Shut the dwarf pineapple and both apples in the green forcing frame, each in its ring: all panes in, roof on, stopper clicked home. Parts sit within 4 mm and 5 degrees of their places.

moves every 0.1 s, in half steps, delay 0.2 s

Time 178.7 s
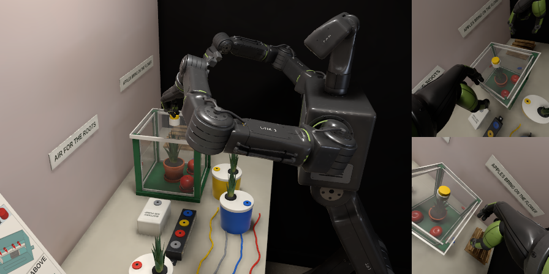C527 R494624599500600500400500502057t515511625i524582625m506583625r490540566l479539560e585595631 L485617529515597517577499436046t515484625i524423625m506423625r490460566l479461559e508584430

done
